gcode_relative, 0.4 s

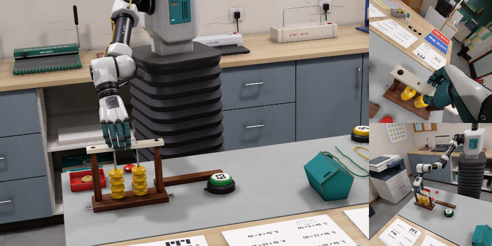R 631 -441 986, 3 8 -100, 98 -19 1, 27, tips 15 25 125, 21 66 126, 4 67 125, -12 66 122, -28 63 109. Base. Camera 2211 -931 1590, -87 37 -32, 41 91 -6

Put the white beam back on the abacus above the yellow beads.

G91 G1 X0.1 Y0.2 Z-33.5 A0.0 B0.0 C0.0 S12.0
